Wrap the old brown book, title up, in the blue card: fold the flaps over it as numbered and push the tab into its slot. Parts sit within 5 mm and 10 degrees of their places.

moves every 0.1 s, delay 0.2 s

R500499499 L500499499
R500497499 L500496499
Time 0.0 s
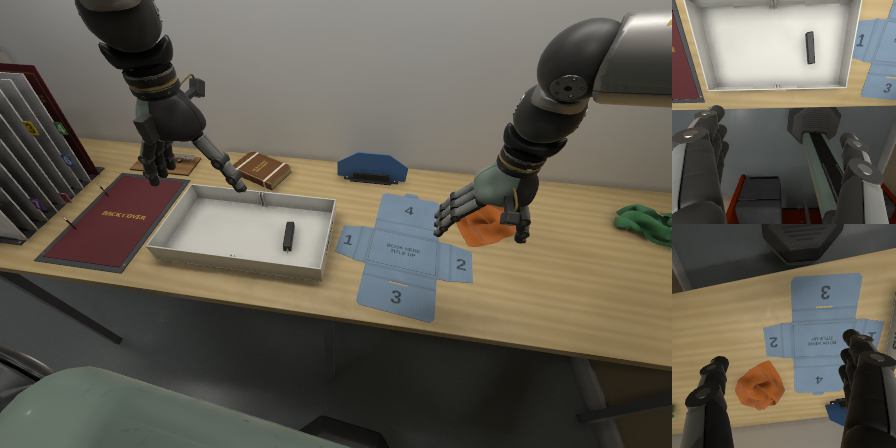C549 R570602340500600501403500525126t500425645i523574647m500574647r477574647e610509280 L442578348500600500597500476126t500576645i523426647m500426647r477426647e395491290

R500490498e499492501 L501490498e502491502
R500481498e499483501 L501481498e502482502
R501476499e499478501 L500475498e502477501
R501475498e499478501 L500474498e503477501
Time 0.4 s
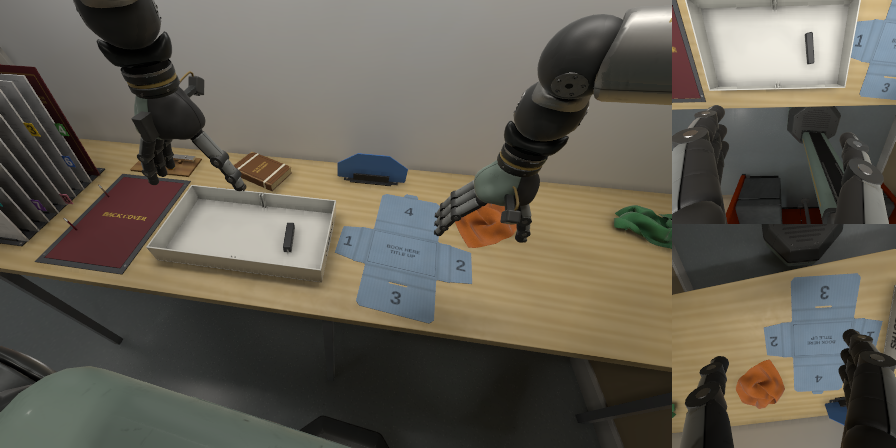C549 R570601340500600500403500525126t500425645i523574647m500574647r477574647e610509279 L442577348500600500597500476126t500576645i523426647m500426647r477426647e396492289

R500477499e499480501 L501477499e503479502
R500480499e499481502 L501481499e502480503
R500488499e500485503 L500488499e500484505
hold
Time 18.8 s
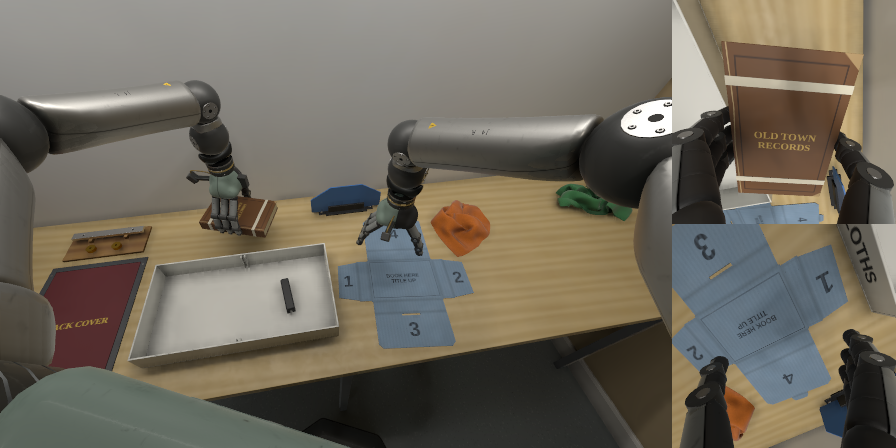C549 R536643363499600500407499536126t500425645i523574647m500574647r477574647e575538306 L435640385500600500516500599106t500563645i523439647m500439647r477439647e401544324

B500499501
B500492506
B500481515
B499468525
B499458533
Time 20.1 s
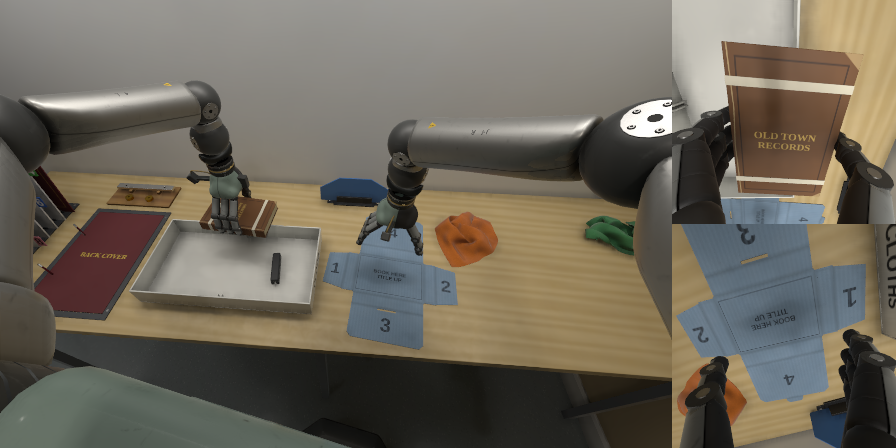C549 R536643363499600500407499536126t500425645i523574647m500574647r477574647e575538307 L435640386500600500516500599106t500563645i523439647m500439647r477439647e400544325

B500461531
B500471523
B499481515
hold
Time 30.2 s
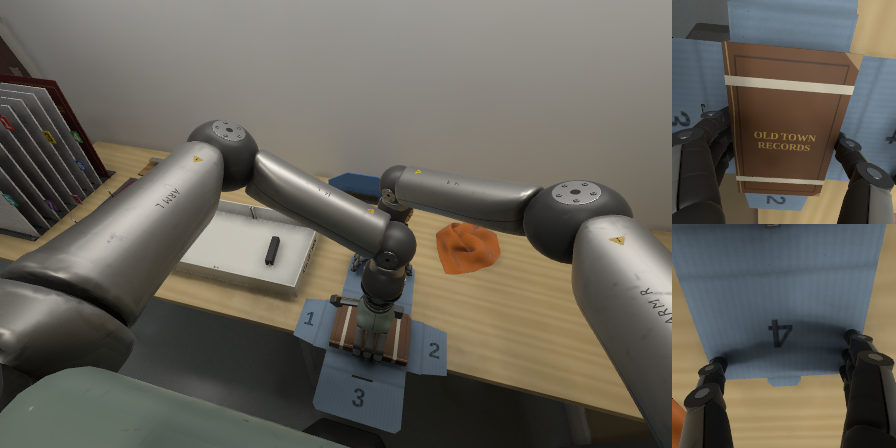C549 R534668362499600501403499524126t500424644i523575647m500575647r477574647e572562307 L522666316499600500524500597106t500563645i523439647m500439647r477439647e461560336

Ri500498500
Rr500498500 Lt500480502
Ri500498500m500498500 L500500499t500490502i500506501m500506501r500506501
Lt500501500i500499500m500499500r500499500
hold
Rt500505502 L500497499i500499500m500499500r500499500
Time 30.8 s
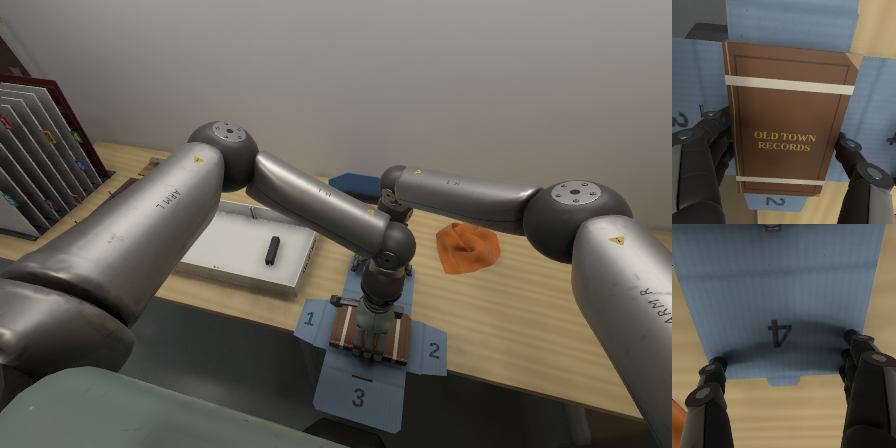C549 R534668362499600501403499524126t500424645i523574646m500574647r477574646e572562307 L522667316499600500524500597107t500564645i523439647m500439647r477439647e461560336

Ri500498501r500499501 Lt500500501i500499500m500499500r500499500
L500497499t500501500i500498500m500498500r500498500
R499502496 L500495499t500505500i500495500m500495500r500495500
R499498496t500505502m500498501r500498501 L499492499t500507500i500492500m500492500r500492500
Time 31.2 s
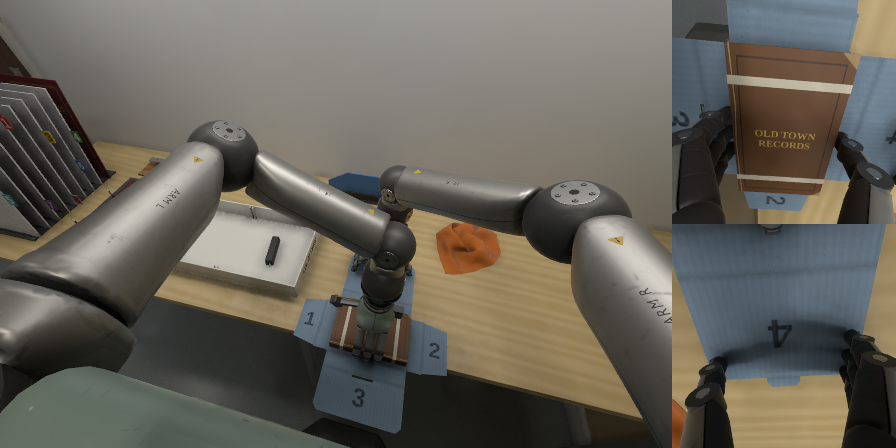C549 R534669362499600501403499524126t500424645i523574646m500574646r477574646e572562307 L522666316500600500524500597111t500566645i523437647m500437647r477437647e461560336

R499490496 L499486499t500508500i500495501m500492500r500492500
R500481497m500500501 L499477499t500506500i500494500m500494500r500494500
R507473493501501505500t500499500i500501500m500501500r500501500 L496471500497492500500i500496500e490483503
R516466486503503513500t500497499e561482486 L490467501493478500500e476484504
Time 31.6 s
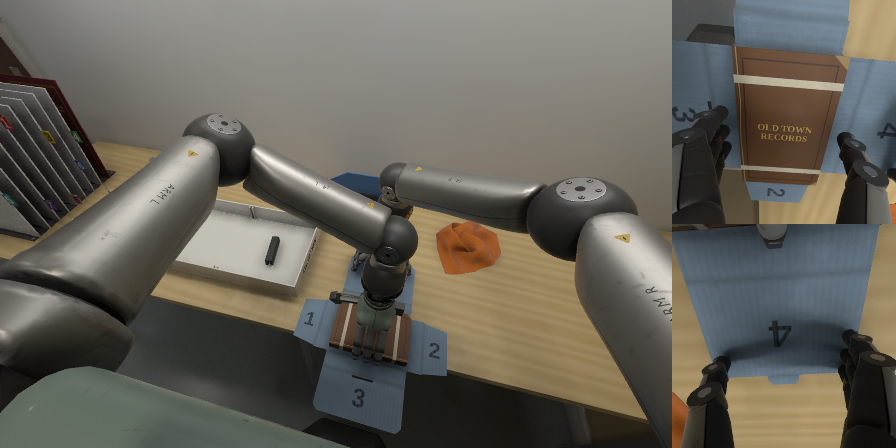C549 R533666361499600500403499523126t500428646i523573647m500573647r477573647e573561307 L522661316500600500524500597126t500574645i523430647m500428646r477428646e461558336

R519467481504504518500e574487475 L487470502491470500500e471482504
R517471480505504521500t500498499e573495467 L486473503490467500500e468482502
R513479479506503521500 L484481501489468497500e457495500
R511480478507503522500 L481485501488469493500
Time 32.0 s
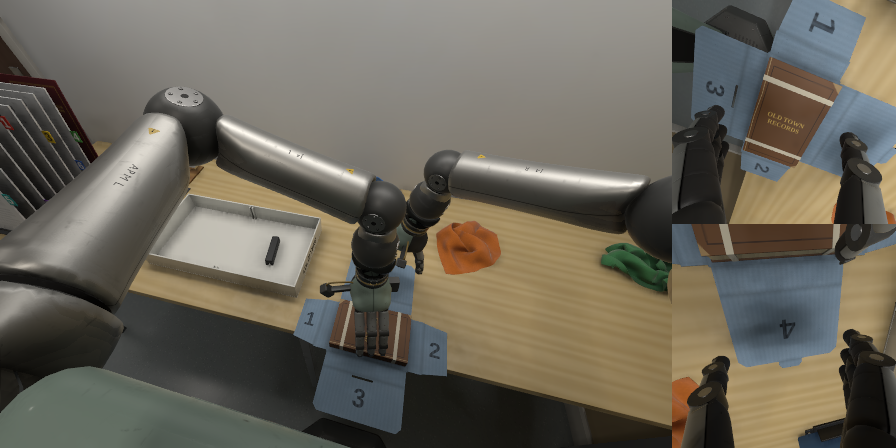C549 R539652355480598506406479527126t500426646i523574647m500574647r477574647e595554301 L517648317502599490490510599126t500576645i523426647m500426646r477426646e452549338

R508483476506502522500 L476490498487471490500
R507485475506502522500 L471491496486471487500
R506487474507502521500 L468493493487472486500
R506488473507502521500 L467495492487473486500
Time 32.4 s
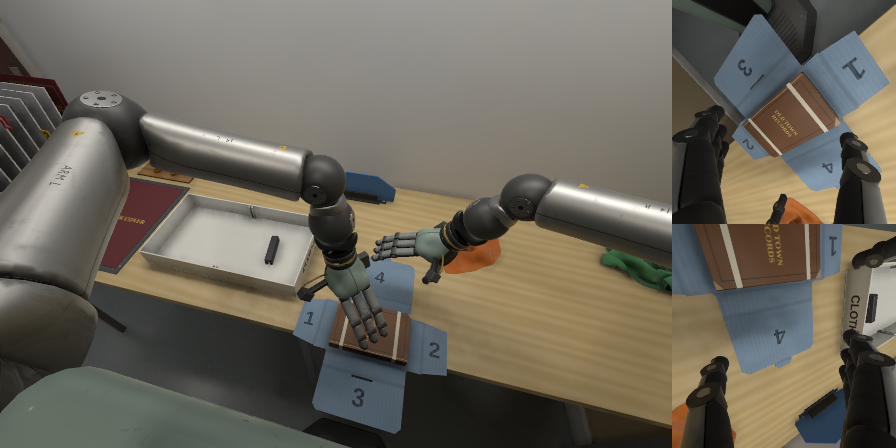C549 R543643346450585517419447526126t500425645i523574647m500574647r477574647e622557282 L509641317522595476449532580126t500576645i523426647m500426646r477426647e427550336

R504491472506503521500 L468496492487472486500
R501493472506503519500e519513455 L470498493487472486500
R495496470507503517500e513511462 L475501494488473485500
R489498469507503516500 L481505494490475485500
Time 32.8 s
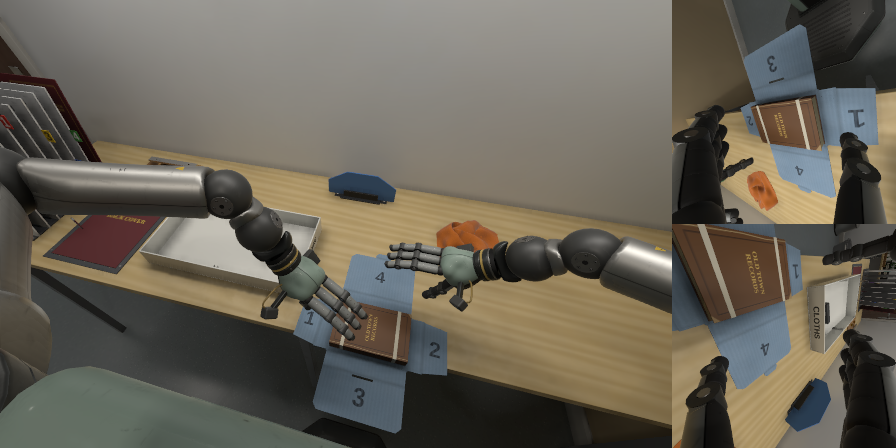C549 R545638333426561528443421522126t500425645i523574647m500574647r477574647e639566254 L494639313555580476431560540126t500576645i523426647m500426646r477426647e385559313

R487501471506503516500 L485515494492478484500
R487501475506503515500 L488526493496482483500
R487505481504503511500 L491539492498483484500
R485510487502502506500 L494549493498482484500
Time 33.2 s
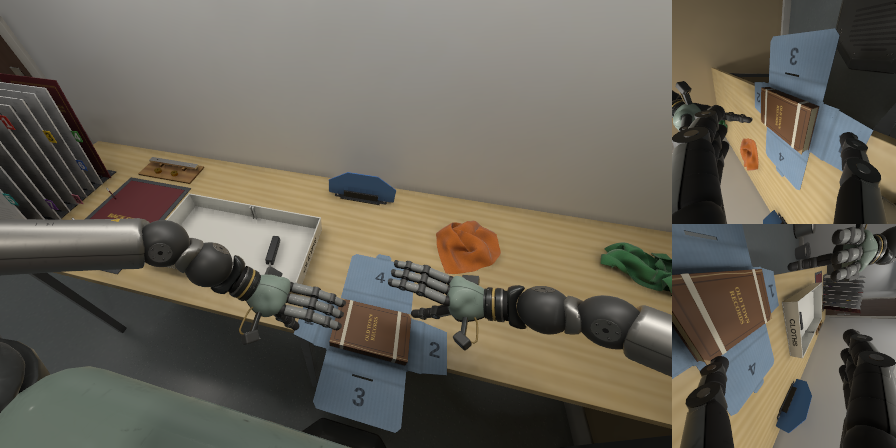C549 R541638323417542536461409516126t500425645i523574647m500574647r477574647e642571244 L489644312576564488437577511126t500576645i523426647m500426646r477426647e372562297

R487510494 L496540494499487488500
R494505498 L498519496
L500504498501499499500
hold
